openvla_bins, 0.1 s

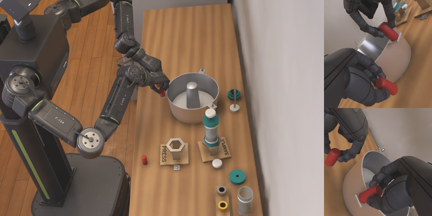R -1 -73 1835, 30 65 70, 76 -60 23, 12, tips 12 27 104, 21 51 105, 6 52 105, -9 36 47, -18 35 42. L -20 -118 1930, 34 68 65, -79 -17 59, 13, tips 12 -25 105, 20 -52 105, 5 -48 105, -9 -36 47, -18 -35 42. Camera 2223, -10 -68 -72

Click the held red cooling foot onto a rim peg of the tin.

128 128 129 128 128 128 19 128 118 131 130 132 130 128 131 130 128 128 128 128 128 128 128 128 128 128 128 128 2 128 128 128 128 128 128 128 128 128 128 128 128 128 128 128
